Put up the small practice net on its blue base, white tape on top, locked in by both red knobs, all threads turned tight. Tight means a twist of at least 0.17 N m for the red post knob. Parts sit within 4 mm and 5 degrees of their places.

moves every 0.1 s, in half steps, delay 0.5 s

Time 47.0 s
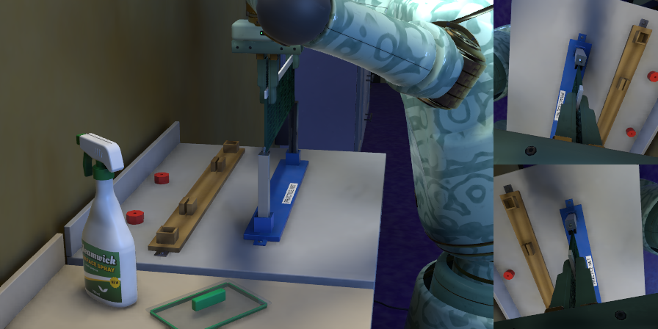C518 R523579649500600502598500481003e533551714 L507578577499600500402499519003e514531504

R500524498 L502526502
R500542498 L501544504
R500558498 L500560502
R499566496 L500568502
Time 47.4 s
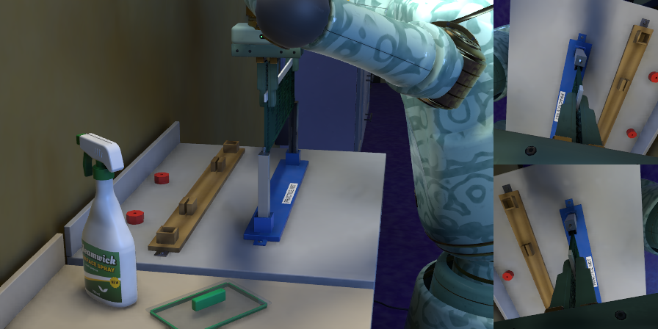C518 R523580648500600501598500481003e533551715 L507579577499600500402499519003e513531504

R499566496 L500568502
R500558498 L502560502
R500550498 L503550504
R502536498 L502536502
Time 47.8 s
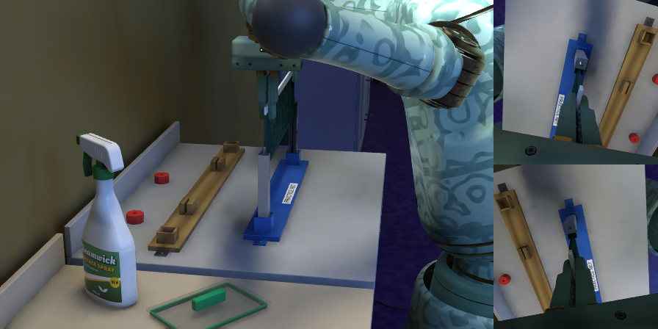C518 R523587649500600501598500481003e533555715 L507586577499600500402499519003e512534504

R500522498 L502522502
L502510502
R500502498
R500500498500500500500
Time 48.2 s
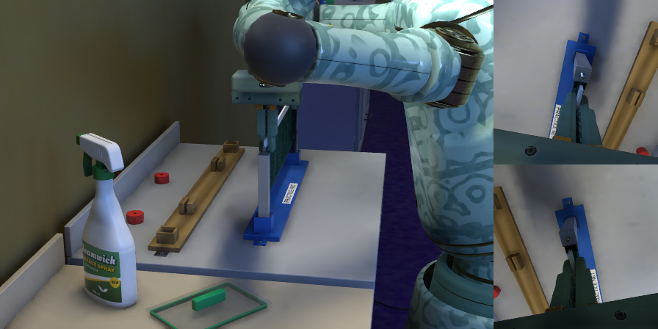C518 R523601648500600501598500482003e534565717 L507600577499600500402499519003e510543504

hold
R500500498500500500527 L500504502500500500527
hold
R502500498
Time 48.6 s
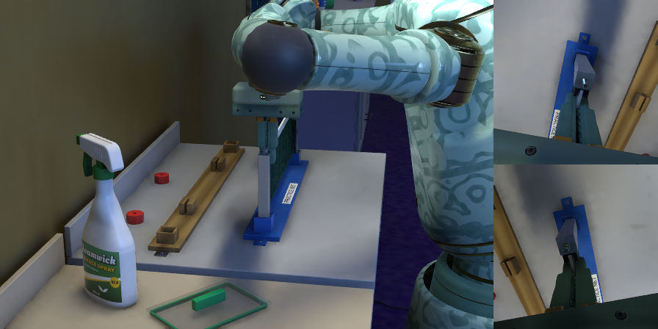C518 R523605648500600500598500482003e535569717 L507604577499600500402499519003e509546504

hold
R502498500 L502496500
R500488500 L502490500
R500476500 L500478500
R502454500 L500458500
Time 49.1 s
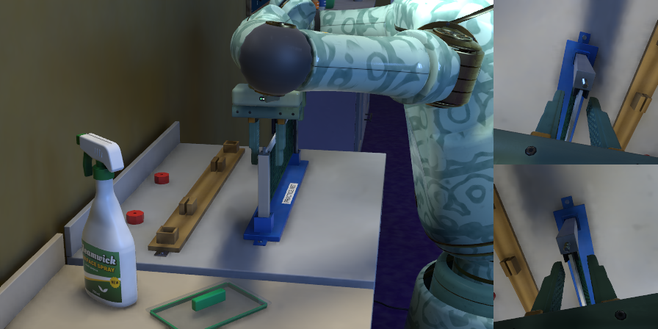C518 R522605648500600500598500482030e535569717 L507605577499600500402499519030e508547505

R500440500500502500500 L500442500500500500504
R491442498500504500500 L492440502500496500500
R478458494500508500500 L482450501500488500513
R458486492500516500500 L464474505500476500500
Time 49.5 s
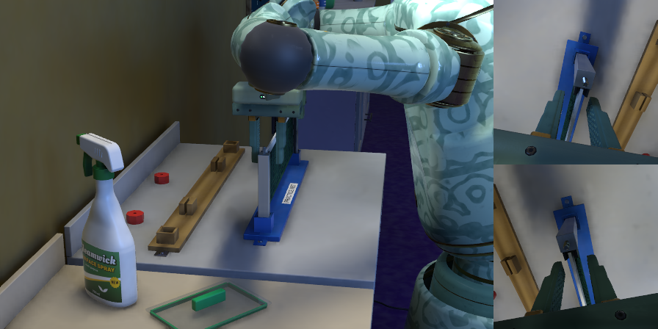C518 R522603648500600500598500482030e535568717 L507603577499600500402499519030e509546505

R441512489500522500503 L446498506500464500505
R424532488500528500500 L431522509500452500500
R412542486500532500500 L421536511500442500500
R408544485500536502500 L417544512500436500500
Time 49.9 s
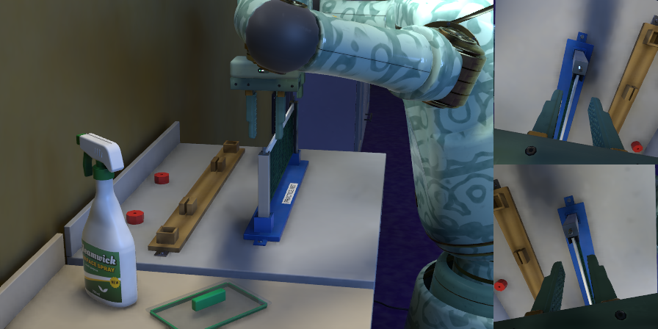C518 R521592648500600500598500479030e533561716 L506592578499600500401499517045e510539505

R407544483500536502500 L414548510500434502500
R408546485500534502500 L414550510500434502500
R408546485500534502504 L416552510500432502500
R407546483500536502500 L417552512500432502500
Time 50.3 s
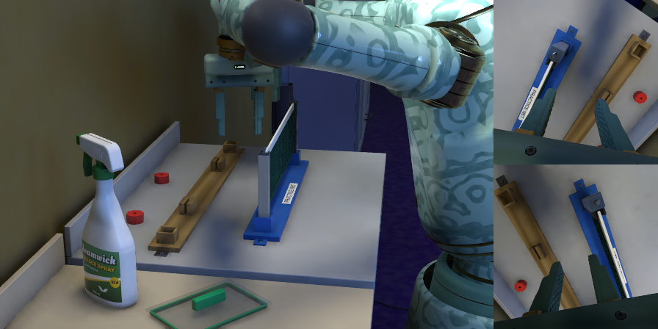C518 R509594646500600500594500465033e530561712 L495591579499600500400499492050e509538507

R409546483500536502500 L417550512500434502500
R409546485500534502500 L417552512500436502500
R413548484501532504500 L423554511500438502500
R430552487501528504500e487508431 L440554507500452502500
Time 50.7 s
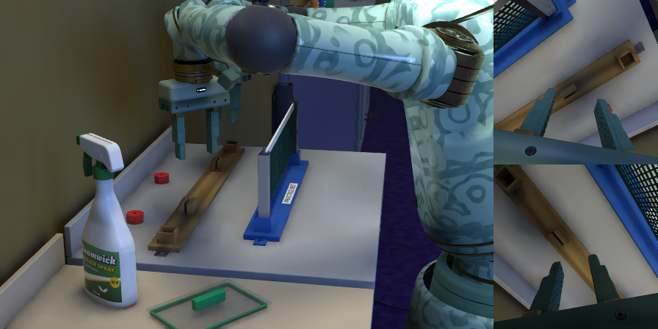C518 R487605641501600500580499440033e525566702 L474603581500600500419500441050e504542514

R451554491500520502500 L460554504500468502500
R473542497 L480542504500484502500
R489530498 L494528501500494502500
R498514500 L500512502
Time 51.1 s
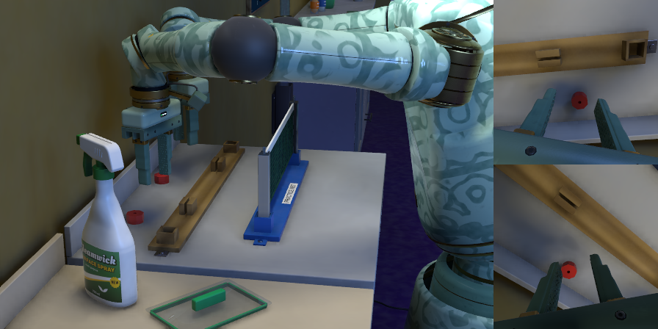C518 R467615638501600500561499421037e520569688 L456614584500600499456499410050e499547524

R502504500500502502500
hold
hold
R500502498500488500500 L502502500500496500500
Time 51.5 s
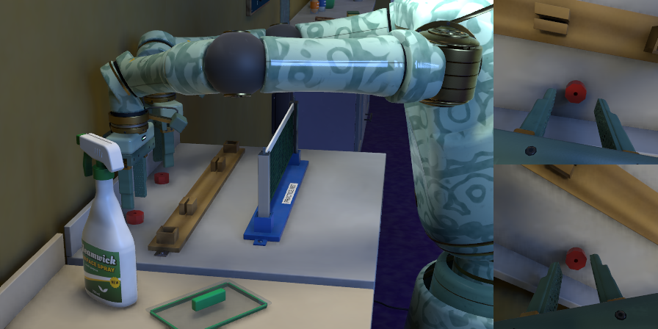C518 R457625636501600500552500414037e518571675 L449624584500600500476500403050e496553531

R500504498500476500500 L502506500500492500500
R500506498500470500500 L502510500502488500500
R498508498498466500500 L502514498500488500500
R498510498498466500500 L502518498500490500500
